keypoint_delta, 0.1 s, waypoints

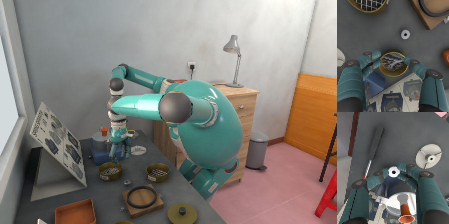R -263 458 1075, 0 100 0, 83 0 -56, 16, tips 0 -17 144, 12 16 146, -12 16 146. L -189 476 766, 0 100 0, -34 0 -94, 50, tips 0 34 145, 12 -34 147, -12 -33 146. Base. Camera 1348, 1 33 95, 100 -2 0

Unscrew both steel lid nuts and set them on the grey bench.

R512514509518500495486500503t500533481i500472486m500473487 L485485523496500507504499494t500501500i500500500m500500500 B499500500
